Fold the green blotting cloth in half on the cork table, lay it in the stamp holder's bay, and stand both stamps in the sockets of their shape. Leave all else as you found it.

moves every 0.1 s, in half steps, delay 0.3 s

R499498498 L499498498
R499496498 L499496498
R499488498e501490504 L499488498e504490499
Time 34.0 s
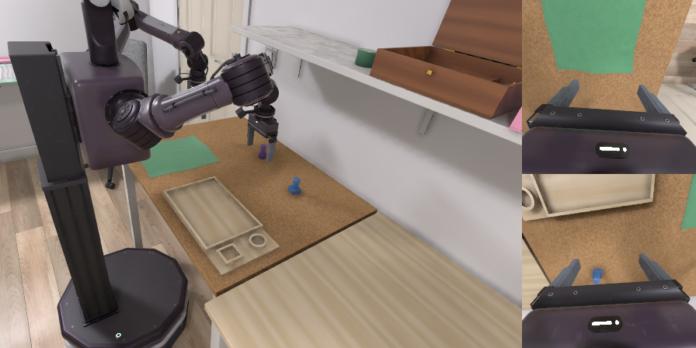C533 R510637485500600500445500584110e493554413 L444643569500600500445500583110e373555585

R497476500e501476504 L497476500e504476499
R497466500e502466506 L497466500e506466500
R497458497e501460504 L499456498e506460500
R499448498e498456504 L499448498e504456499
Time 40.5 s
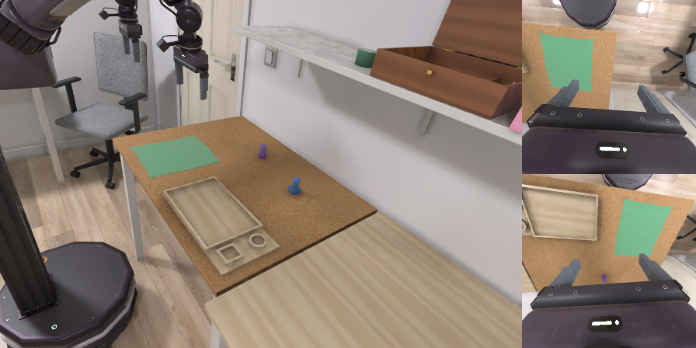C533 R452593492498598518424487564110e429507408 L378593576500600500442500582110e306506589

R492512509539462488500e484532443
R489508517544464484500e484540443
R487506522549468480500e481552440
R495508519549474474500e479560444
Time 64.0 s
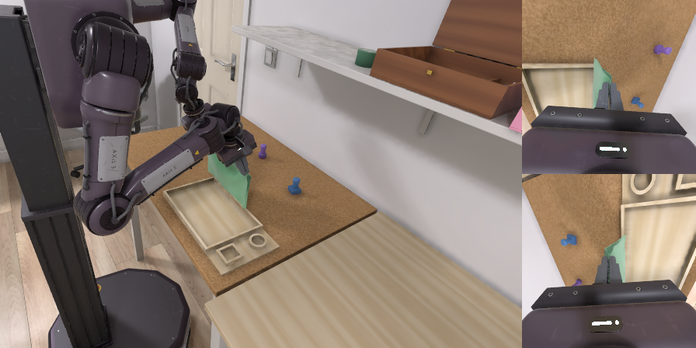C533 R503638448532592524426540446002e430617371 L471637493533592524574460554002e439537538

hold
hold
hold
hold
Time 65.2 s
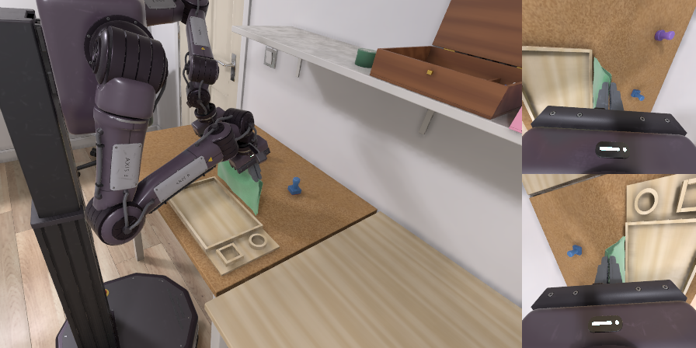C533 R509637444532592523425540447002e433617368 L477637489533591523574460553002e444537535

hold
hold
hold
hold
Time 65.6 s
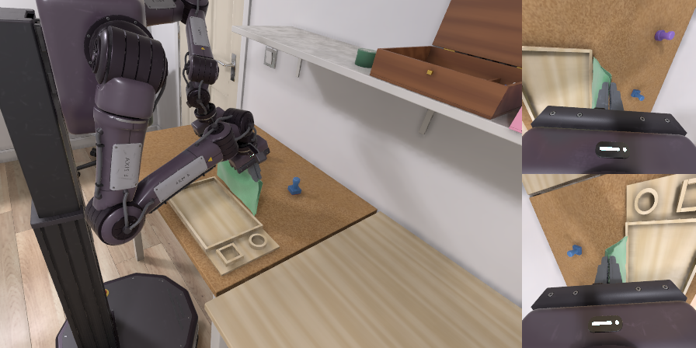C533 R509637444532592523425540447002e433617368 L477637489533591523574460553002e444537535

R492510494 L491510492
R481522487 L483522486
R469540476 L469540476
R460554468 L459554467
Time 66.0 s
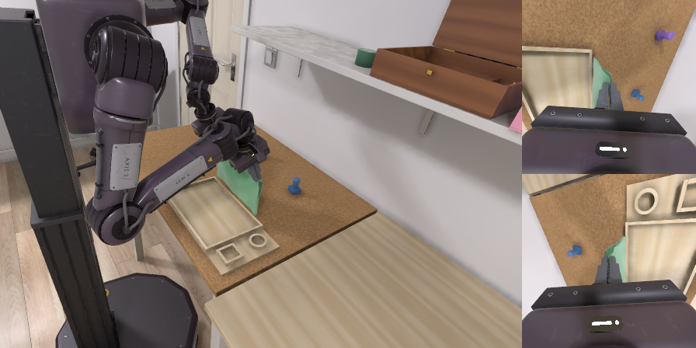C533 R509638444532592523425540447002e433616367 L477637489533591523574460553002e444537535

R455558465502500499500 L454558463
R453558466 L454558463
R452556467 L452556465e524554457
R452554467 L452554467e521552454
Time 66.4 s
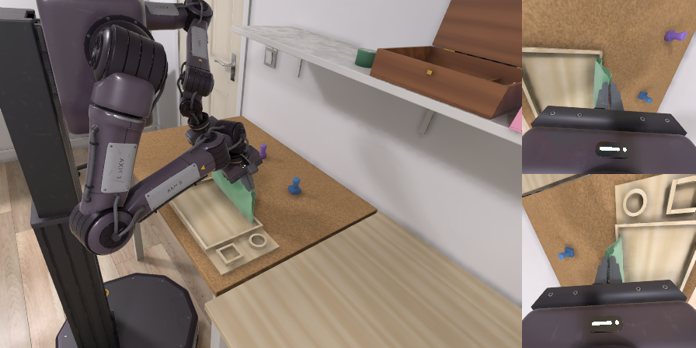C533 R502648439533592523425540447002e432610350 L470648483533591523574460553002e450547529

R453552469 L453552469
R454550470 L453550469
R457546471 L457546471
R458544472 L460542474
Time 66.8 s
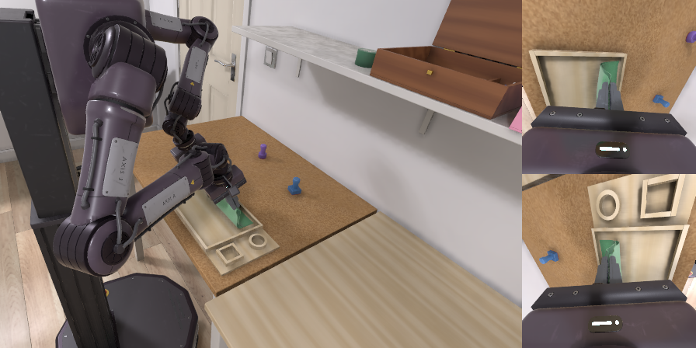C533 R491661430533591524425541447002e443599333 L459662475533591523574459553002e454559519

R461542475 L461540475
R465538477 L464538478
R469532482 L469532482e497530469
R476524487499500498510 L477524485500500500510
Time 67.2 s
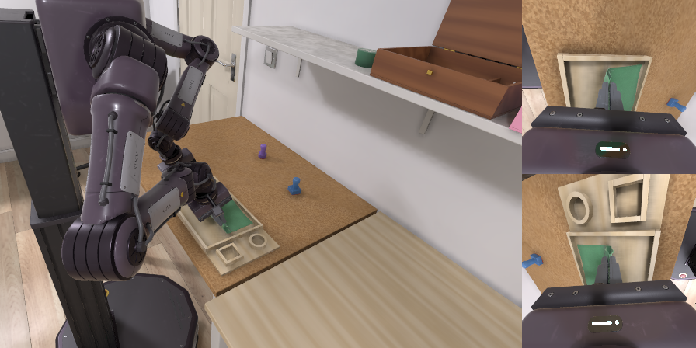C533 R482672424533591524425541447002e449593327 L450671468533591523574459553002e455571511

R486512493499500498508 L488512492500500500508
R496502498500500500519 L494502500500500500519
hold
R497496500
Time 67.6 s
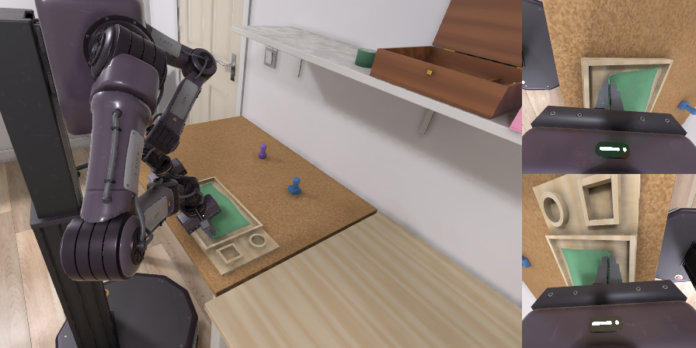C533 R477677421533591523426541447002e448592327 L446677465533591523574459553002e454577506

L497498500
hold
hold
hold
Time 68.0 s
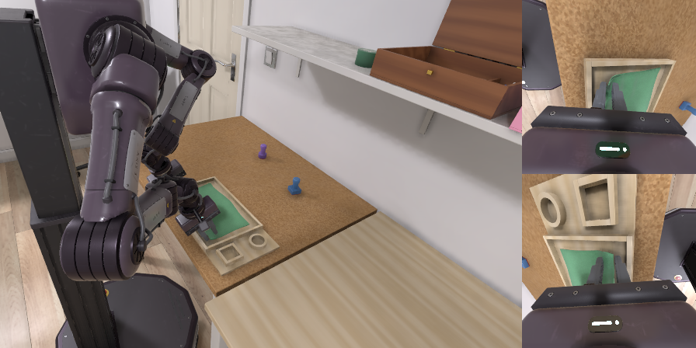C533 R477677421533591524425541447021e449592326 L446677465533591523574459553016e454577506

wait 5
L497500503
hold
hold
hold
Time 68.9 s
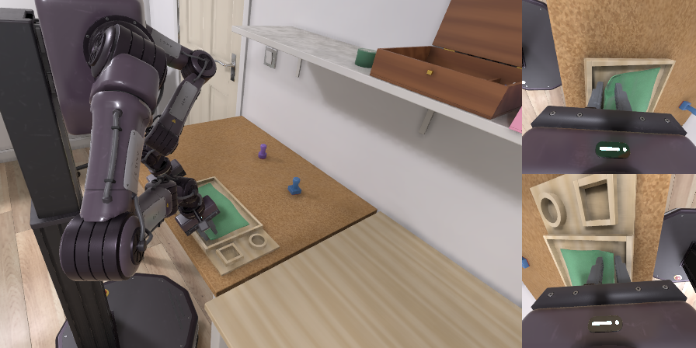C533 R477677421533591524425541447021e449592326 L445677465533591523574459553021e454577506

R494482500498500501500 L496482498498500501500
R494464500497500503505 L496464498497498503505
R505454509501504504500 L506454510494494500500
R521454522508512506509 L522454529492488496509
R540462542515520508500e452524517 L542462551489480493500
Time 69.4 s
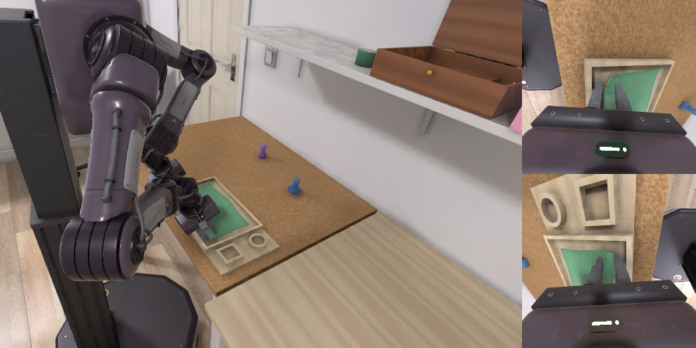C533 R477674420532592523425540447021e449591326 L445674465532592523575461554021e454575507

R556472555521526509513 L558472566485474489504
R563478557521528509500 L565474574483472486500e433442616
R563478557523528509505 L567474574484472484504e409464618
R563478557523528509500 L569474576484472484500e398472599
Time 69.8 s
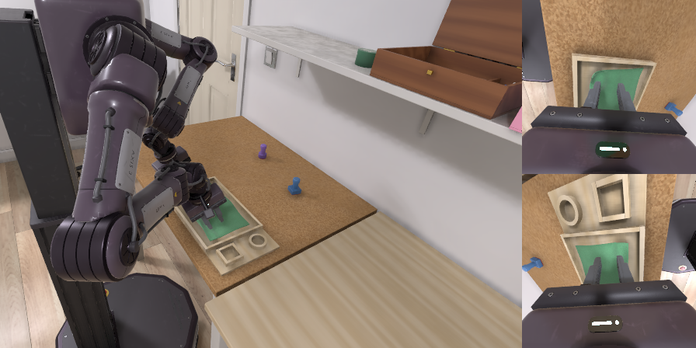C533 R486665428530591528416539462034e441596330 L454665475534592520564462567034e450563524

R563478557523528509503 L566476575484472484504e404472578
R564482558523528509500 L567480574484472484500e418474555
R566484557522528508504 L569484573484470484504e425490542
R568486556522530508500 L570486574484470484500
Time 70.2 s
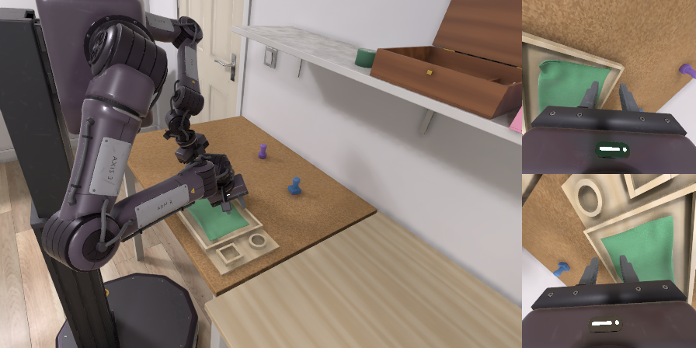C533 R499661439531588535409538485042e430609349 L467660490539590517546465581042e430556546

R568488556523530509503 L567488574484472484503
R566492557523528509500 L569490573484472484500
R568494556522528508504 L567494574486472486503e482498507
R566498554522528508500 L566498573486472486500e493500504
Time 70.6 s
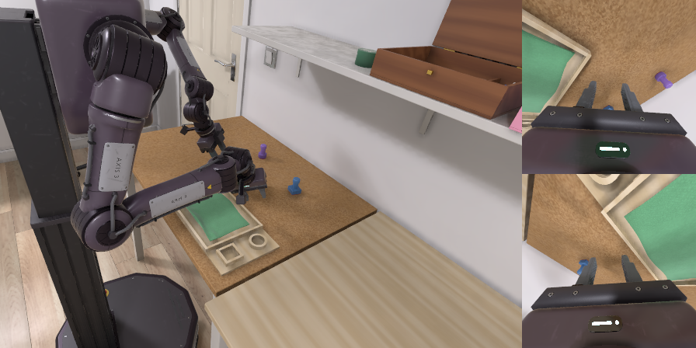C533 R515658454534583544406530515049e432616368 L485657508546587516520472594049e417554553

R568500553525530508503 L568500571484470484504e496508501
R566500551523530509500 L566502573484470484500e503512497
R566500551522528508500 L567502574484472484500e510514494
R566502551522528508500 L566504573486472486500e518518490
